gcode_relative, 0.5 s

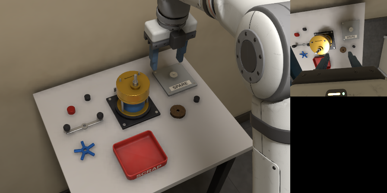R 605 -111 173, 1 0 -100, -2 -100 0, 61. Camera 92 220 763, 56 -30 -77, -44 -90 3

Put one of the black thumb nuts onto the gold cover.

G91 G1 X-27.3 Y-86.4 Z-63.8 A0.1 B0.2 C-2.2 S26.3
